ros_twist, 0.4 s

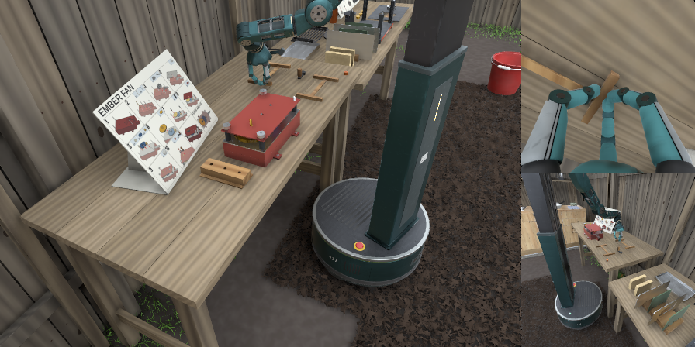R 454 215 861, 0 -8 -100, -31 95 -8, 7, tips 0 -22 152, 6 3 147, -5 3 151. Base. Camera -592 1151 1543, 59 -50 -64, -68 -73 -6

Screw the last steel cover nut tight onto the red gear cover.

twist: {linear: {x: 0.002, y: 0.004, z: -0.046}, angular: {x: 0.02, y: 0.05, z: 0.00}}
gripper: {position: 0.000}
thumb: {thumb_x: 0.000, thumb_y: -0.030, thumb_z: 0.015}
index: {index_x: 0.034, index_y: 0.020, index_z: 0.019}
middle: {middle_x: -0.043, middle_y: 0.025, middle_z: 0.025}
cmd_vel: {linear: {x: 0.000, y: 0.000}, angular: {z: 0.000}}
